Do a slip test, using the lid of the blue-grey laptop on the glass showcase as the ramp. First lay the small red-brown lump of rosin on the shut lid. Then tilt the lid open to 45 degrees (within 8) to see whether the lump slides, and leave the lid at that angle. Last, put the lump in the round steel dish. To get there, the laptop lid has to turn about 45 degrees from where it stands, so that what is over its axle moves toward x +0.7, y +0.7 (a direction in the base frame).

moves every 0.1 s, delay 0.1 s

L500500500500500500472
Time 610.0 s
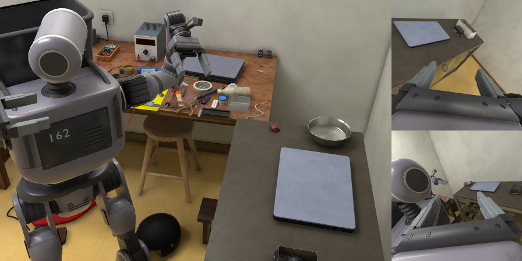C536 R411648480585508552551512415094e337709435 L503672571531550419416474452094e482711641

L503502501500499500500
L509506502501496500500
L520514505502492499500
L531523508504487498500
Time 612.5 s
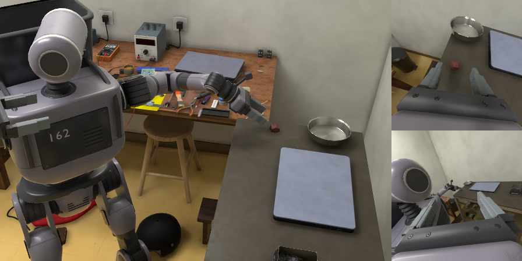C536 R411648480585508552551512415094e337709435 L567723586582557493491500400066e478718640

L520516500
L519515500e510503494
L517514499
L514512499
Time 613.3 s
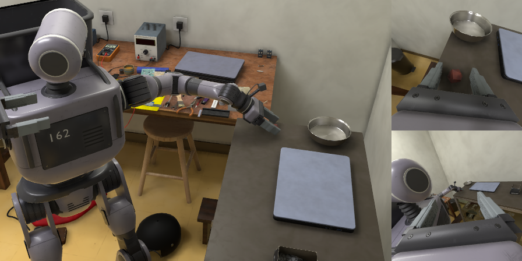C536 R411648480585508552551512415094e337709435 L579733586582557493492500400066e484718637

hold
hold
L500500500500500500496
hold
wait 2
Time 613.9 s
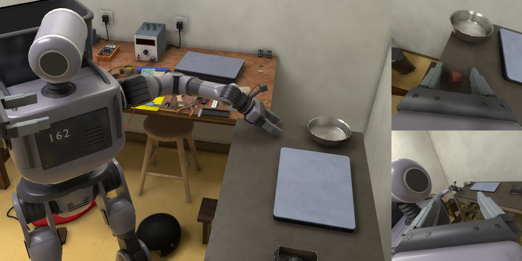C536 R411648480585508552551512415094e337709435 L580734585582557493492500400066e484718637

L500500500500500500496
hold
L500500500500500500496
hold
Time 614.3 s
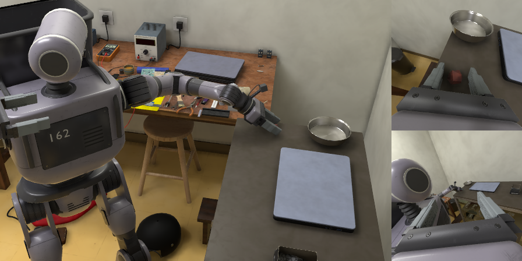C536 R411648480585508552551512415094e337709435 L580734585582557493492500400054e484718637

L500500500500500500496
hold
L500500500500500500496
hold
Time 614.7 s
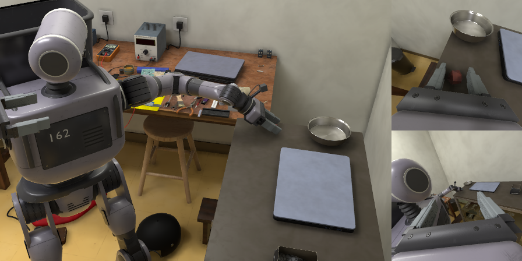C536 R411648480585508552551512415094e337709435 L580734585582557493492500400046e484718637

L500500500500500500496
hold
L500500500500500500496
hold
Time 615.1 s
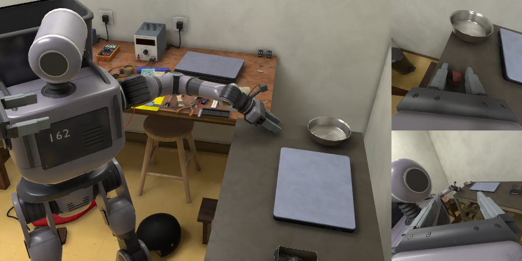C536 R411648480585508552551512415094e337709435 L580734585582557493492500400038e484718637

L500500500500500500496
hold
L500500500500500500496
hold
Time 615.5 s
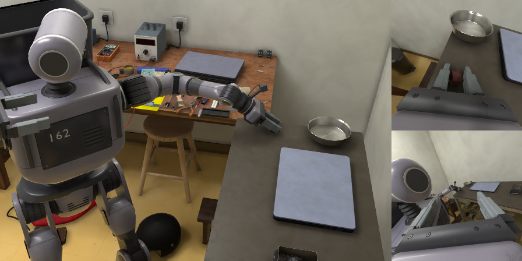C536 R411648480585508552551512415094e337709435 L580734585582557493492500400034e484718637

hold
L500501500500500500496
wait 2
R506504500497500500500 L500493500
R513509500493500500500 L500484499
R522516500489499499500 L501475495
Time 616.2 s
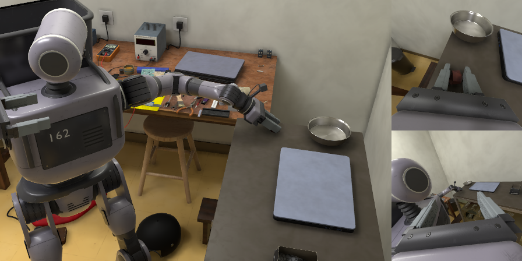C536 R413650480585509552551509414094e339709435 L580732586582557493492500400033e485717637

R529521499485499499500 L502473490500501500500
R534525499482499499500 L505480477500502500500e522491491
R536526499481499499500 L507490464500502500500e529489486
R536526498481499499500 L509496454500502500500e534484483
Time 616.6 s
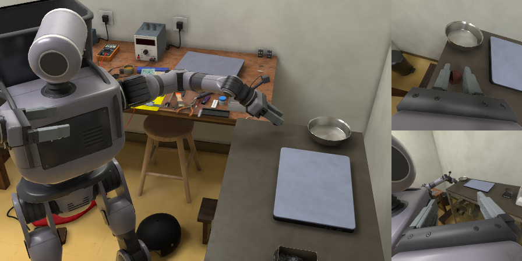C536 R425659480584520550552488416094e347710434 L581722578581557492490500401033e494713634

R535526498481499498500 L509499449500503500500e536479480
R535526498481499498500 L509501447500504500500e536475476
R535525499482499499500 L509501446500504500500e535472472
R535525498482499499500 L509500446500504500500
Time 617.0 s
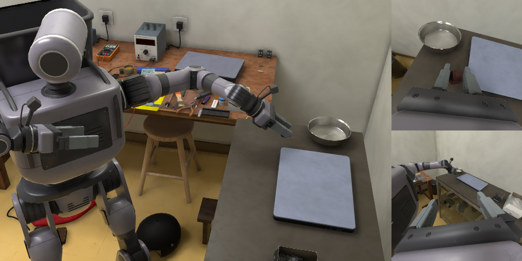C536 R441670479584531544554464424094e356710434 L585722556581557488486500401033e510702623

R535526498481499499500 L509500447500504500500
R535525498481500499500 L508501447500503500500
R535525498481500499500 L509501447499503500500
R535524497482499499500 L508502450499504500500
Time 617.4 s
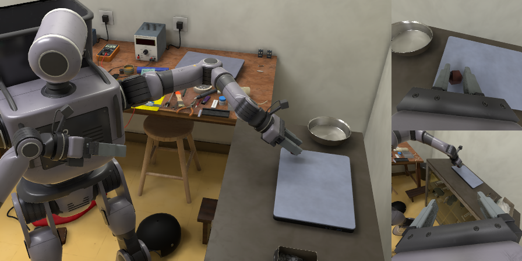C536 R457681478584541535554443438094e365709436 L590722533581557485481500402033e522687606

R535524498482499498500 L507503454500504500500
R535524498481499498500 L505508469
R535524497481499499500 L502512484
R534523498482499499500 L501513495
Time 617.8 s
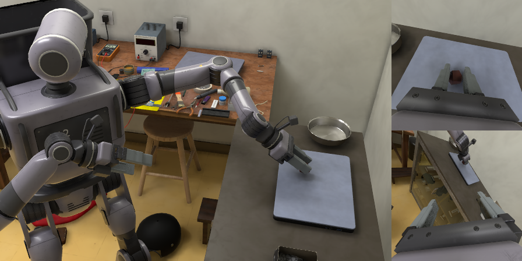C536 R472692477584548524554427458094e375708438 L592724516580557482478500403033e526682593

R532522498484499499500 L500512499
R524516498487499499500 L500509501e500506502
R515510499492500499500 L500506501e500508503
R508505499496500499500 L500506501501501501505e500503501
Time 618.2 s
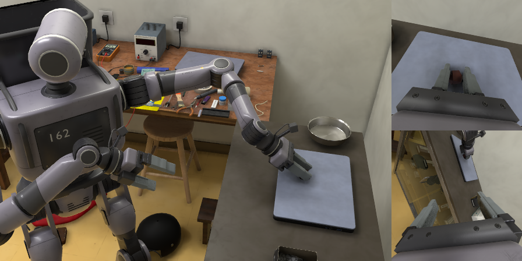C536 R484700476585551514553419476094e381707441 L593728515580556481477499403033e526684593

Le500502501
hold
hold
hold
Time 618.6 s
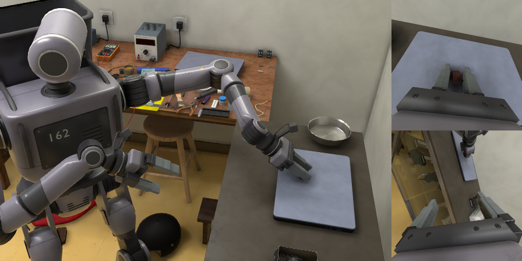C536 R485701476585551513553418478094e381707441 L593728515580556480477499403033e526684593

hold
hold
L501501500500500500500
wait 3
L500500500500500500500
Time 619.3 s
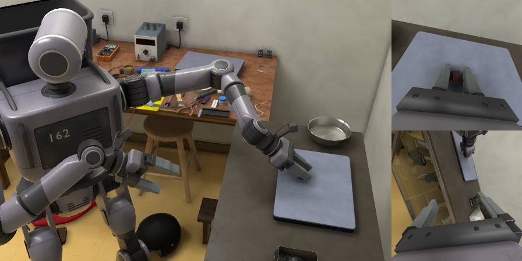C536 R486701476585551513553418478094e381707441 L593728515580556480477499403033e526684593

hold
hold
hold
hold
L500500500500500500528
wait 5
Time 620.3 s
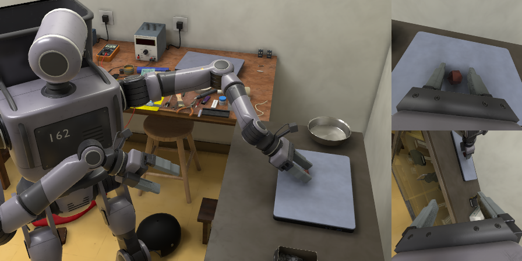C536 R486701476585551513553418478094e381707441 L593728515580556480477499403061e526684593

L499497501501500501500
L497492502
L496484502
L498477501
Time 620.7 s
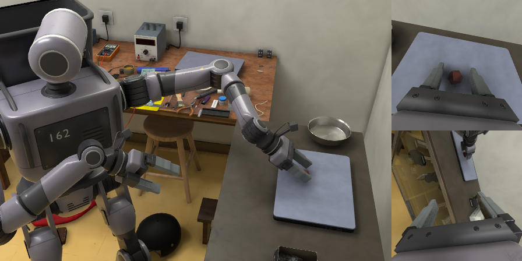C536 R486701476585551513553418478094e381707441 L592725516580557481477500403061e526684594

L510480499500499500534
L528490496500499499500
L541499493
L546504492500500498500
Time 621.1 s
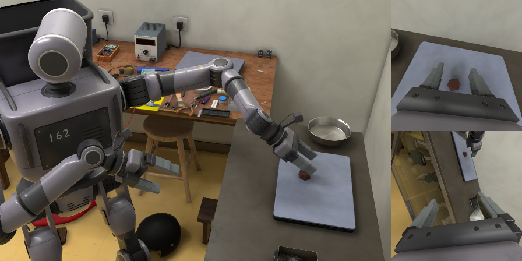C536 R486701476585551513553418478094e381707441 L599719515580557481477500403090e527682589

L548506492
L549506493500500498500
L546507493499500498500
L541509493499501498500
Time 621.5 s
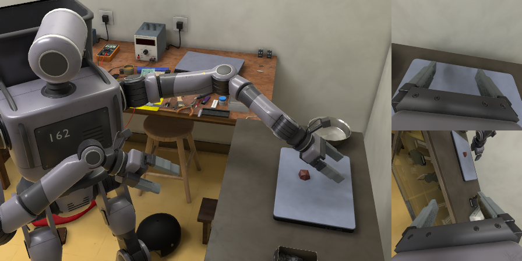C536 R486701476585551513553418478094e381707441 L620721512582555482478500402094e529683573

L532512494500501498500
L521516496500500498500
L511519498
L503517500
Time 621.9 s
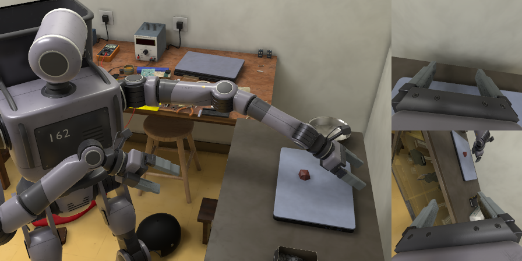C536 R486701476585551513553418478094e381707441 L632727509582553481477500403094e527690559

L496512499
Re500500500 L487506498500501500500e503491516
L479502496
L472502493500503501500
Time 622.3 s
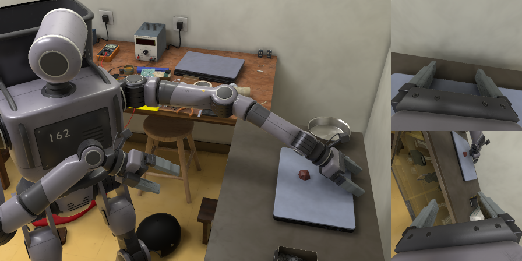C536 R486701476585551513553418478094e381707441 L630731509583552481477500403094e528688564

L468503488500504501500
L467503487500504501500
L466503486500504501500
R500500500 L467504487500504501500
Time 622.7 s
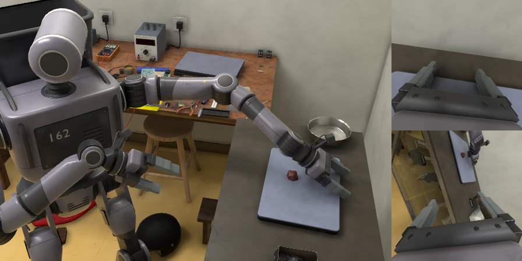C536 R486701476585551513553418478094e381707441 L617730505582552477473500404094e529685573

L468504487500503501500
L467504487500503502500e499495508
L467504488500504502500
L467504488500504501500
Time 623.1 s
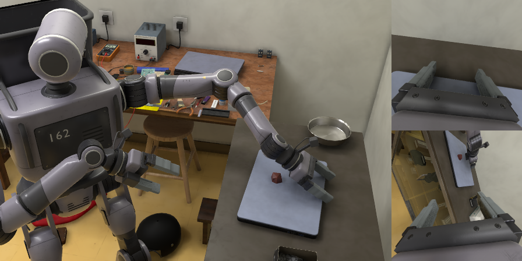C536 R486701476585551513553418478094e381707441 L604730500581552473468500405094e528684577

L468504489500503501500
L467504488500503502500
L468504488500503502500
L474504490500503501500
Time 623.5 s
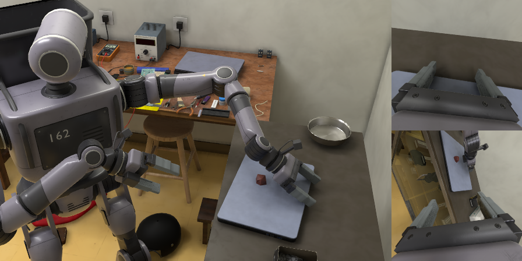C536 R486701476585551513553418478094e381707441 L591730496580552470464500407094e528684579

L481504493500502501500
L487504496
L491504497500501502500e500497498
hold
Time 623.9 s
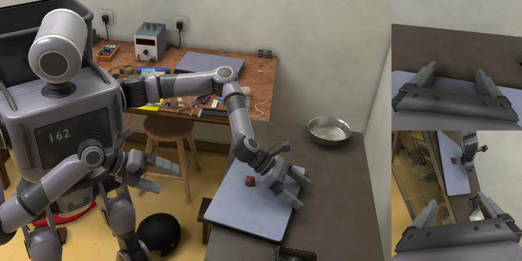C536 R486701476585551513553418478094e381707441 L584730493579552468462500408094e528683579

hold
L497504499
hold
L497502498500500501460
L499497498500500501460
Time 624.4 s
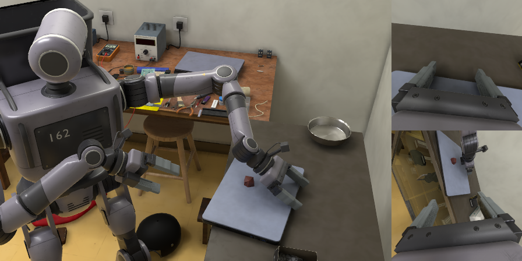C536 R486701476585551513553418478094e381707441 L584730493579552468462501408094e528683579

L499490494500501502460
L499482486501502503500
L496483476503504505460
L489492464505507509460
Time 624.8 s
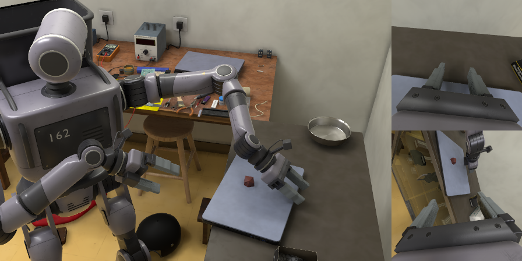C536 R486701476585551513553418478094e381707441 L583725487575557466459500409045e528680575

L484499456506509511460
L481501451507510512484
R503502501 L480501451507509512500
R512508502 L481502453507509511500
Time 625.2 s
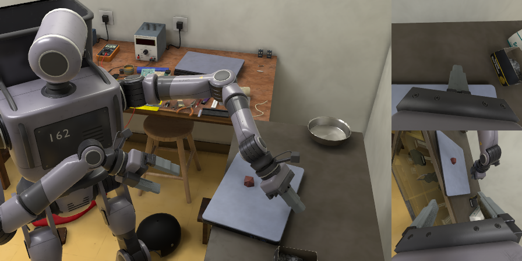C536 R486701476585551513553418478094e382707441 L575724467559572463446501416000e525677556

R522515504 L484504460506508509500
R531521507 L488511471504506507500
R534523507 L493516484502504504500
R533523507 L497518493501502502500
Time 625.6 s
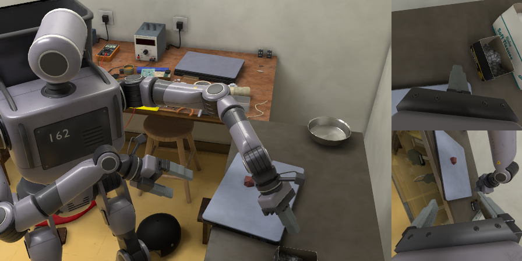C536 R498709479585551513553418477094e390709446 L570728454547581464438500421000e520680541

R528520505 L498518499
R523516503 L496513503e502500503
R519513503 L494508504
R514510503 L494503503
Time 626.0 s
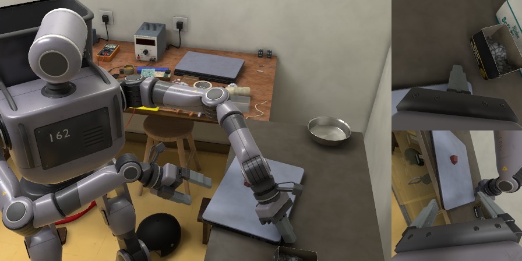C536 R509717480585551513553418477094e397711452 L568734454546581463438500421000e521681542

R509507502 L494503503
R505504500
hold
hold
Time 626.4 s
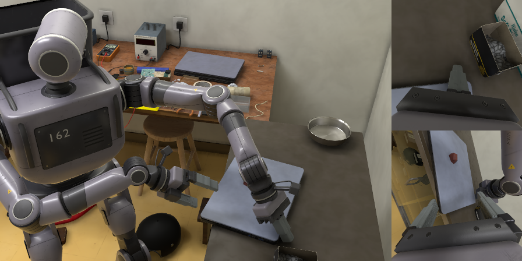C536 R512719481585551513553418477094e398711454 L567734454546581463438500421000e521681542

R501505501500501500500
R504510501
R506511501500501500500
R506510499500501500500
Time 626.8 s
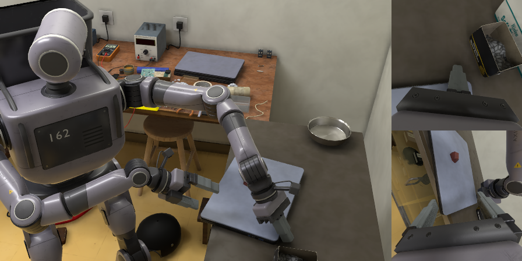C536 R513723481585551512552418477094e399712455 L567734454546581463438500421000e521681542

R506507498500501500500
R507504497
R507502497
R505501498
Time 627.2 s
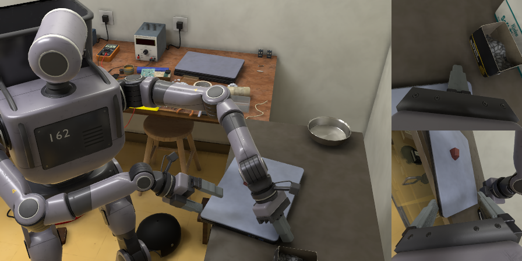C536 R516724480585551512553419476094e401712457 L567734454546581463438500421000e521681542

R504500498
hold
hold
R505498497
